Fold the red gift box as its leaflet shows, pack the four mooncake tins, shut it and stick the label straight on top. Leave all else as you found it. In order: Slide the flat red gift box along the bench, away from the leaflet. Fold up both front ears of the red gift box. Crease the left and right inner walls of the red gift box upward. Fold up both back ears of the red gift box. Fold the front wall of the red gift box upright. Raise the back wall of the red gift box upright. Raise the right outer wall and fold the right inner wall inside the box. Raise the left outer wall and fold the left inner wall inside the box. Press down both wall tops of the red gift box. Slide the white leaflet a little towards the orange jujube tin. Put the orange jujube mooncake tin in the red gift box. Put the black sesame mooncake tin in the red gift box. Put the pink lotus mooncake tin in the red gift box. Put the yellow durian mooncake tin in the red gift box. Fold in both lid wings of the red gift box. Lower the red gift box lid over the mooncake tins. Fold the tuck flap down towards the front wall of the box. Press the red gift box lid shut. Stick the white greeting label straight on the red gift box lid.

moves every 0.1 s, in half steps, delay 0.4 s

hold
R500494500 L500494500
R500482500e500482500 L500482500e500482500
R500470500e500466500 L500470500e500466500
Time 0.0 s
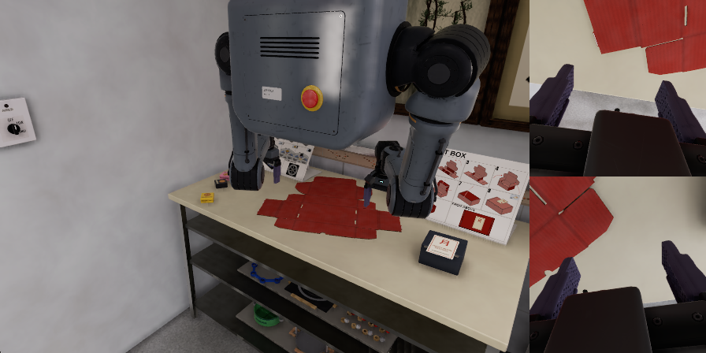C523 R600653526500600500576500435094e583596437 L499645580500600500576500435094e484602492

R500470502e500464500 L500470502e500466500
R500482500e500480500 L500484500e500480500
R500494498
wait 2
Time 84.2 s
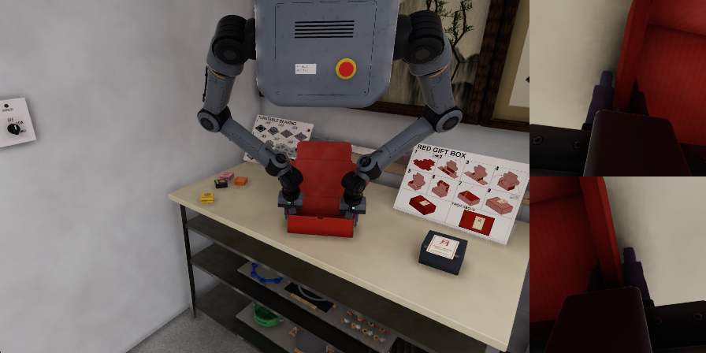C523 R582683552511594531598496480015e643570533 L522682565502593536599505484015e453574561

hold
hold
hold
hold
hold
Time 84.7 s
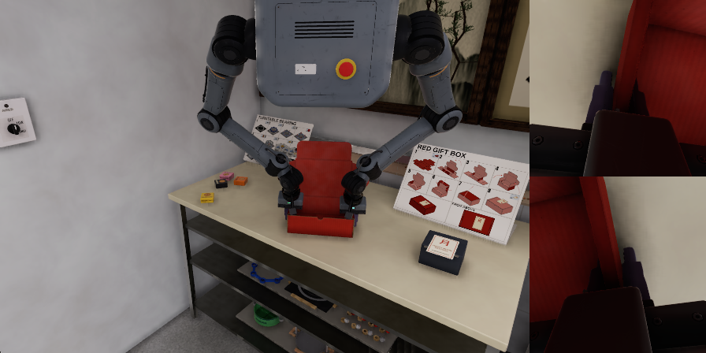C523 R582683552510594531598496480015e643570533 L522682565501593536599505484015e453574561

L498522500504498504510
L498516500
L498516500506498506500
hold
L498516500
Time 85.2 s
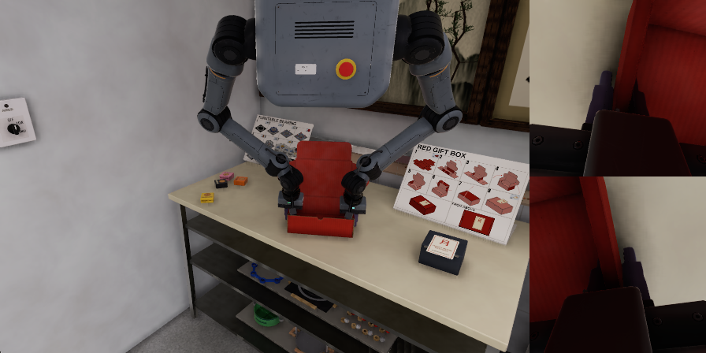C523 R582683552510594531598496480015e643570533 L522682565501593536599505484015e453574561

L498514500506498506493
L498516500
L498518500
L498522500e522504501
L496524502506496504500e524506502
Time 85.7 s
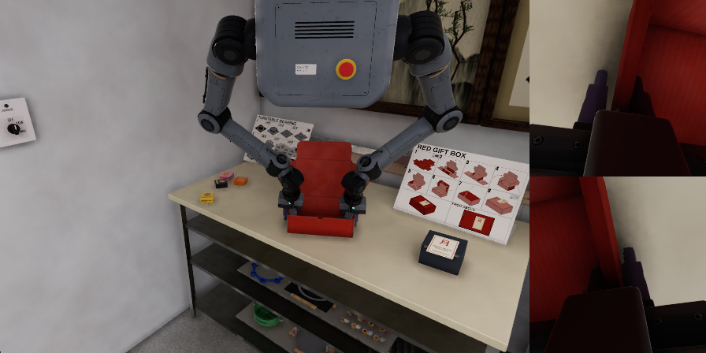C523 R582683552510594531598496480015e643570533 L522682565500593536598507484025e453575560

L496526502
hold
L496526502
hold
hold
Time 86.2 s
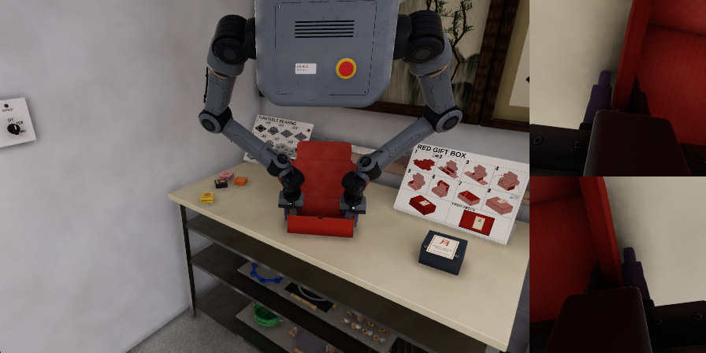C523 R582683552510594531598496480015e643570533 L522682565499593536599507484018e454575560

L496514502
L496504502506498506497
L496498502505496508508
L496496502507496509500
L498498502506498506500
hold
L498506502503496508500
L498510502
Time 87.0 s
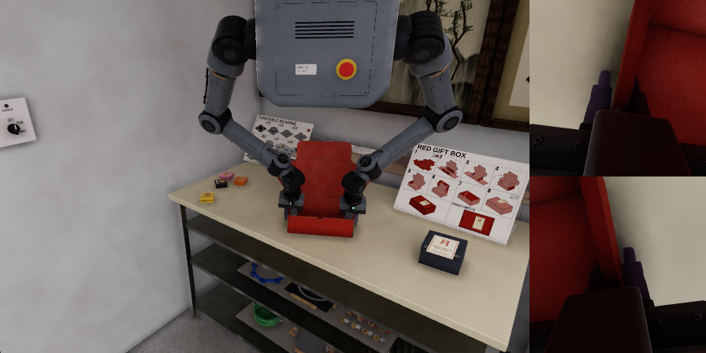C523 R582683552510594532598496480015e643570533 L522682564497593536599509485018e454576559

L498516502
L498520502
L496524502
L496528502
hold
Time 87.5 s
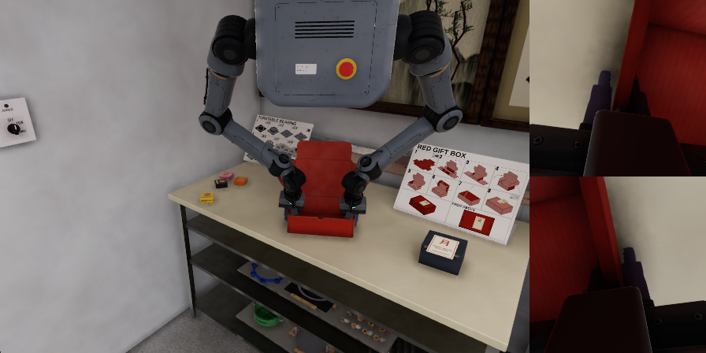C523 R582683552510594532598496481015e643570533 L522682564496593536598510485018e454576559

hold
hold
R502508504506500494512 L498522502506498504510
R503514510508500495500 L498518502506500502509
R505516508508502495500 L500518500504500498500
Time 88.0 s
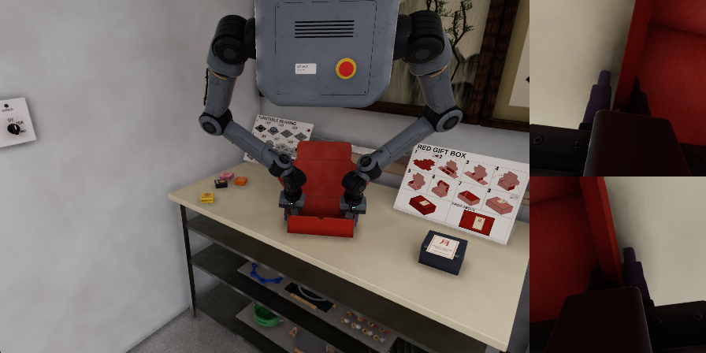C523 R582683552510594531598496481015e643570533 L522682564496593536598510486018e455576558

L500516500504502496500
R505514508 L498512502506502496500
R505512508506502496500 L496510504506502494500
R501506510508500501500 L498506502505504492500e508484523
R499500510508498505500 L500500502505504490500
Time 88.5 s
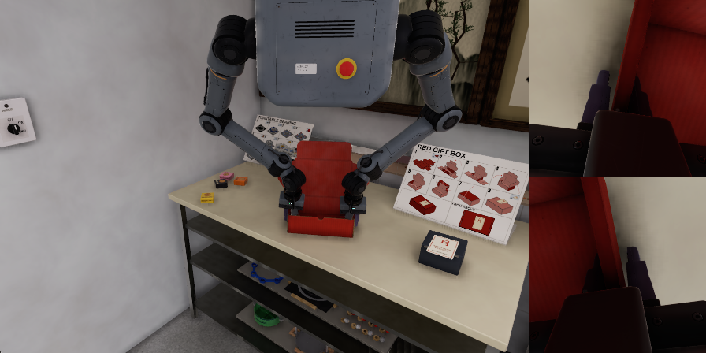C523 R582683552511594533598496481027e642570534 L522683564497593536599508486028e454576559

R499492508506498504500 L500492502504504494500
R500480504502500502500 L496480500500502498500
R496458494488500503500e527486486 L499456492488500501500
R495436488476500504500e538488470 L501434488478500505500
R497428488470500504500e530496468 L499428488472500504500e468512466
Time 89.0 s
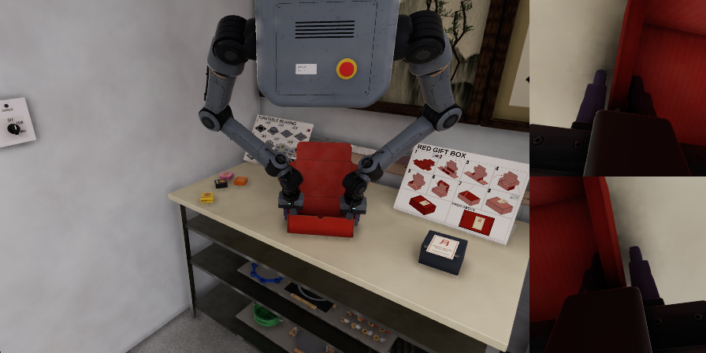C523 R582682553509593536598498482027e643569535 L523682565505593536599501483027e454573563

R499428488468500506500e513502481 L497430488470500506500e494514478
R509444493472500502500 L486444495471500508500e514508497
R528474496476502496500 L476474504477500510500e517498515
R530496496480502495500 L469496508483498511500e513490521
R518502497
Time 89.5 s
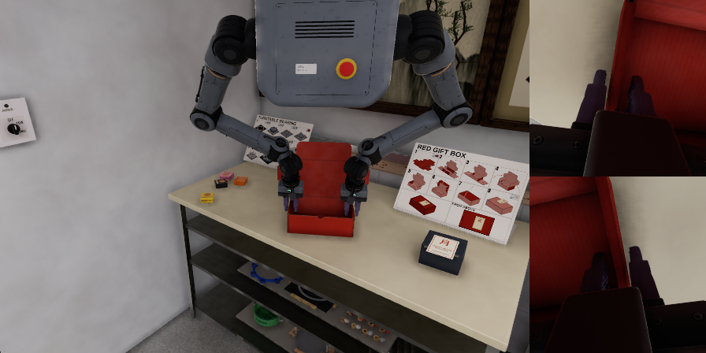C523 R581669551505597522598499482027e650566531 L523669562504597522598500482027e446573558

L496502500
hold
hold
hold
hold
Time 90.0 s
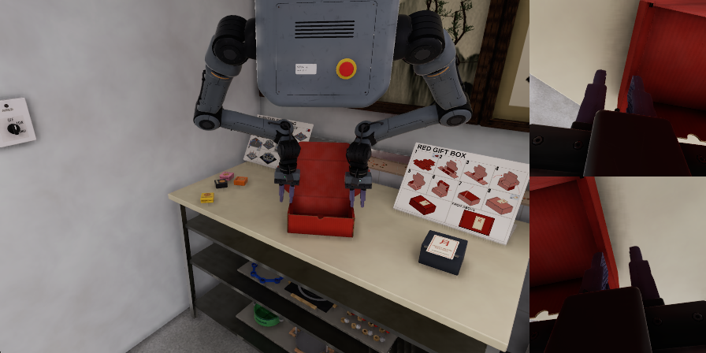C523 R585662550505600503598495482027e650565531 L518661563497600505598504483027e448572560

R498504500 L504504502
hold
hold
hold
R502508500 L498508498
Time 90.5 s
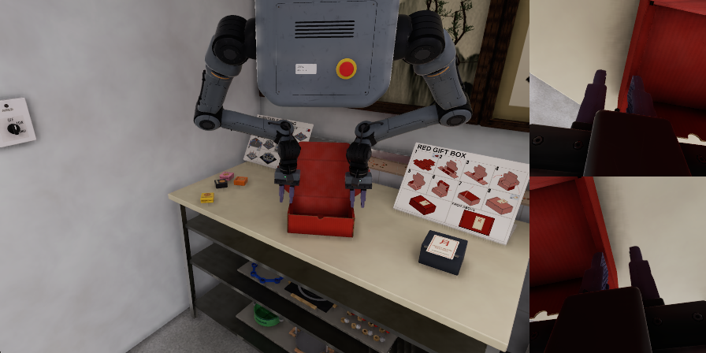C523 R586662550506600503598495482027e650565531 L518662562497600505598504483027e448572560

R504514500500498500500 L498514496
R502518498 L498518494500498500500
R502520500 L500520498
R502522500500500500500 L498522498
R502526500 L498526498
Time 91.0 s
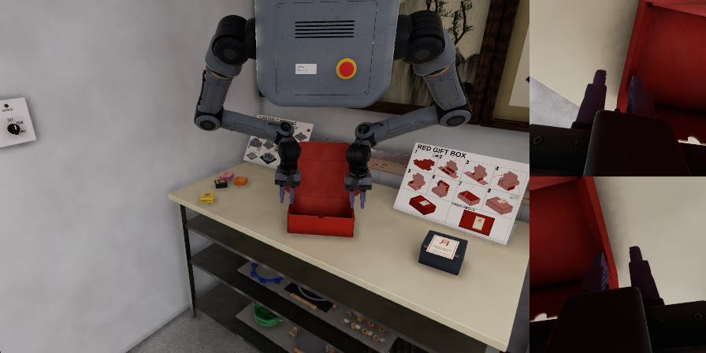C523 R586663550506600503598495482027e650565531 L518663562497600505598504483027e449573560

R504528498 L498526498
hold
hold
hold
R504492498 L494486498504500504500
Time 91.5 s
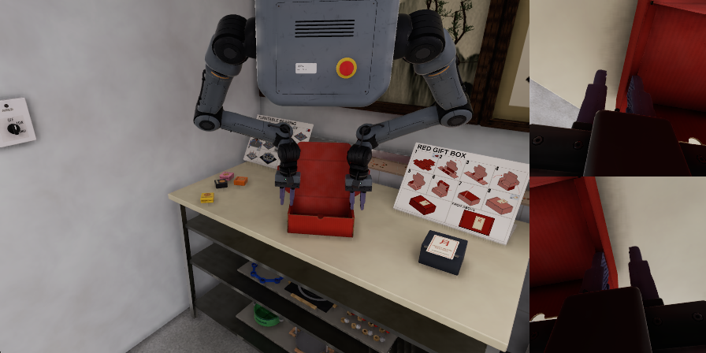C523 R585664550504600502599497484026e650565530 L519664562498600504599503483026e448573559

R506458494502498494500 L488450493504506504514
R519440483502486498500 L463436483502522500500e463472508
R538446472500474500500 L431450477500536500500e430456499
R553460455498466500500 L410466466498544502500
R562466450496460502500 L405474459496550502500
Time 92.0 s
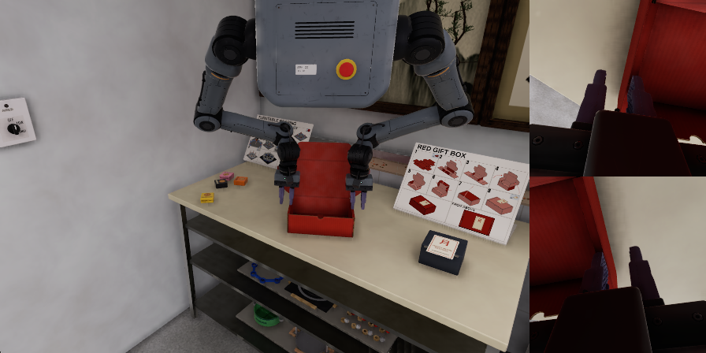C523 R586662550504600502599496484027e651565530 L518662561497600503598504482027e448573559

R568468448496458502500 L404474461496550500500
R568470448498458502500 L404474463496550500500
R566470448498458502500 L404476461496552500500
R561472452496460502500 L406476462498552500500
R536484470498474502500 L404476463498550500500
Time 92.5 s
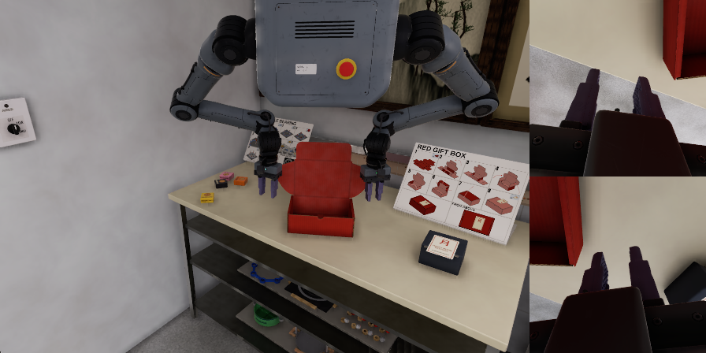C523 R599649540503600502599497513027e664555523 L497650553498600503585503447040e430563557

R511496489 L410476466496546500500
L443484480498530500500
hold
hold
L500502502
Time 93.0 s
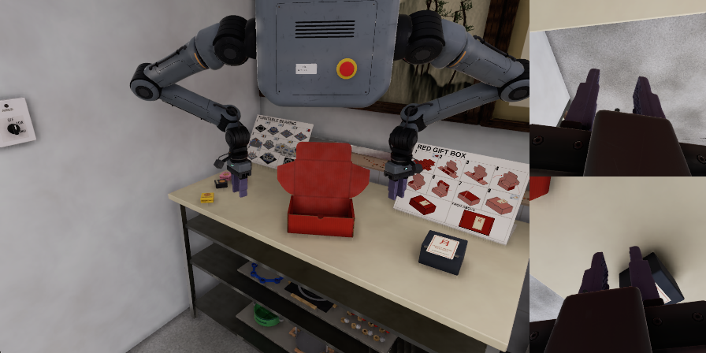C523 R613643528501600500590499543027e677540506 L471643543499600501551501414040e405541542

hold
hold
L502502504502502500500
L499506514504504500500
L496510526506508502500
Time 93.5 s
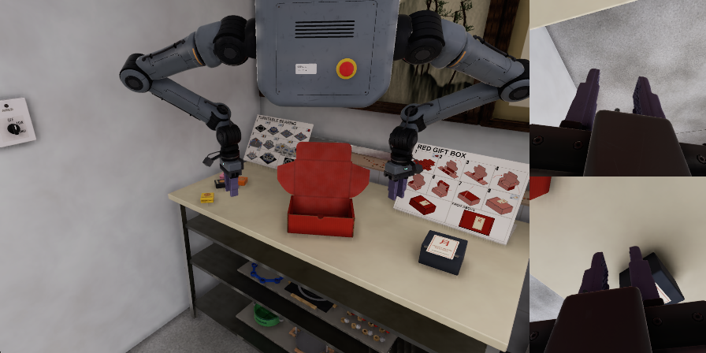C523 R613643529501600500590499543027e677540506 L466641541499600500543501410040e400533536

L495514542512512505500
L494518556516514507500
L487522567517518511500
L485522577519520513500e508524501
Re499498510 L480522587521522517500e508528497
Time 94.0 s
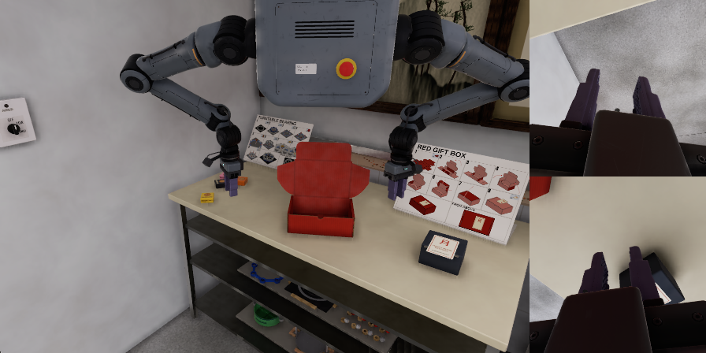C523 R613643529501600500590499543027e677540506 L466643546498600504539505408040e400534537

R500500500 L472522590521524521500e512528499
L465518596520524525500e514528499
L455516595518522531500e514532497
L448514591514520537500e514538495
L436510584509518541500e517538493
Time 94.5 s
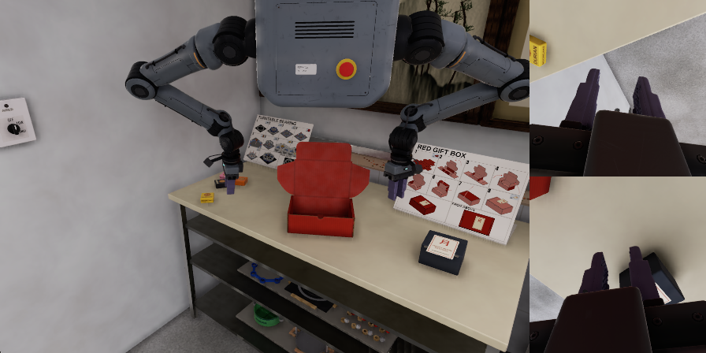C523 R613643529501600500590499543027e677540507 L461649566488597523519525405040e403540538

L427508573505514544500e515536489
L418506559499512546500e517536487
L411504542491508547500e517536485
L404502526485502547500e517536483
L401502505479498547500e517534481
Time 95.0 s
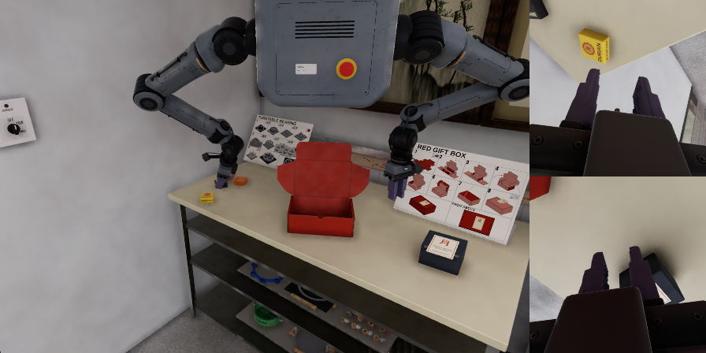C523 R613643529501600500590499543027e677540507 L447653591463585539489538408040e407549537

L401504487471494542500e517532479
L404504471467492538500e516530477
L409502458464488534500
L418502444462486530500
L426500441462486526500
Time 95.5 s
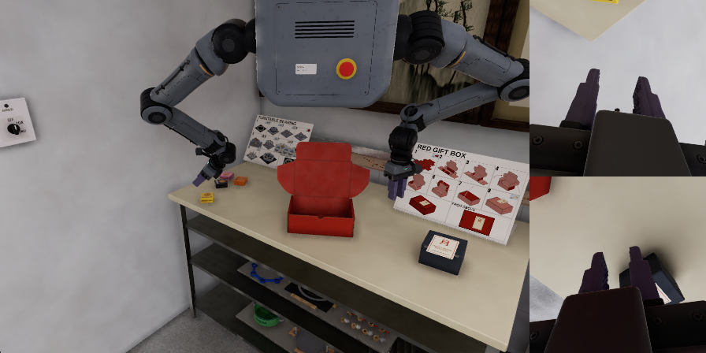C523 R613643529501600500590499543027e677540507 L421654598431566529474515405040e411559532

L436500438463484520500
R500500500 L448502436465484514500
L458502441471486510500
L467500452475488508500e503506482
L474498462480490505500
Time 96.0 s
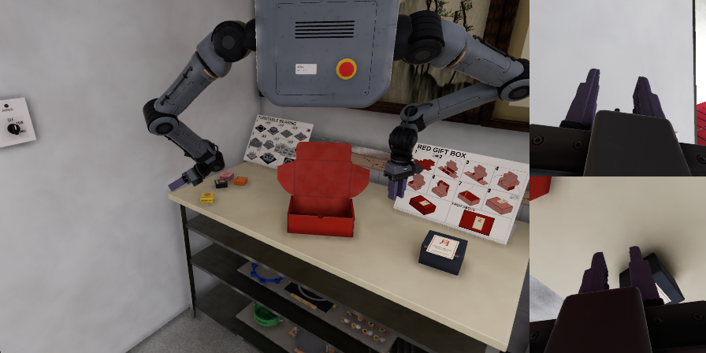C523 R613643529501600501590499543027e677540507 L398655585413550499487475404040e415566527

L484500469486494503500
L491500483494496502500
hold
L500500500500500500500
hold
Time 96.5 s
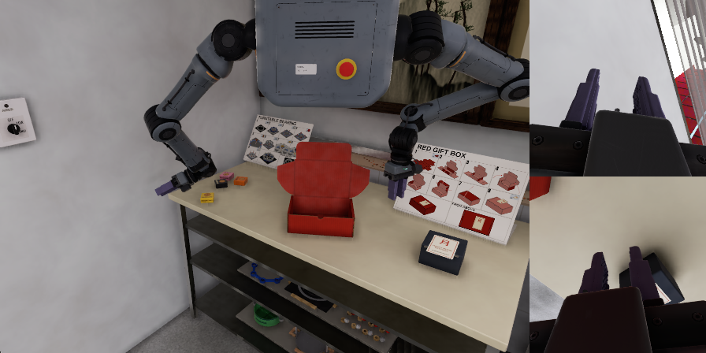C523 R613643529501600500590499543027e677540507 L388655571411540477500451413040e418570521

hold
hold
hold
L500498500
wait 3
R498500500
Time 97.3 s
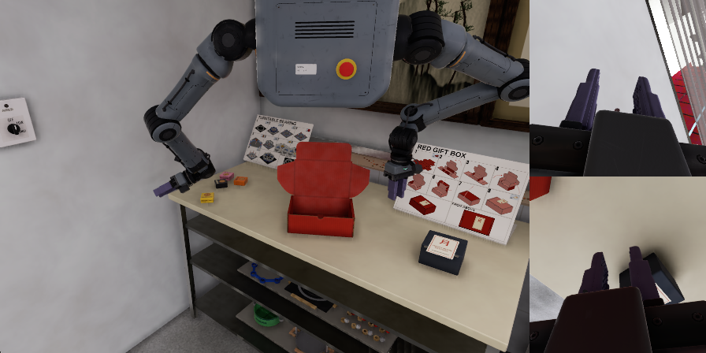C523 R613643529501600500590499543027e677540507 L388655570411539476501450413040e418570521

R494500502
R486502505502498502500
R475504508504496504500
R465504508506496506500e490518501
R455504511505496508500e488528497
R445504512507494509500e484536495
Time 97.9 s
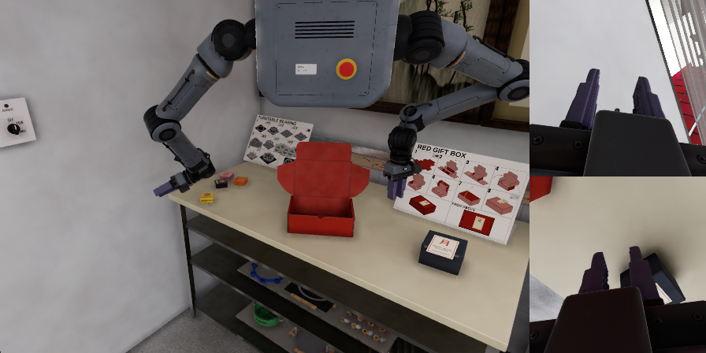C523 R612643529501600501590499543027e677541507 L388655570411539476501450413040e418570521

R439504514509494511500e482536493
R431502513509496513500e481540491
R427500515509498513500e477546486
R421498517511500515500e473548482
R421494517511502515500e472550474
